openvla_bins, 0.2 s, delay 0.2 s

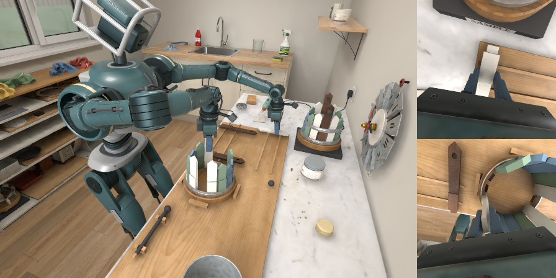R 0 30 906, -2 85 53, 8 53 -85, 15. L 358 -44 1230, 14 87 47, -37 49 -79, 30. Base. Camera 1501, 2 -85 -53

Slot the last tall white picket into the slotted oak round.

134 95 106 140 137 129 56 118 105 102 124 110 128 49 128 128 128
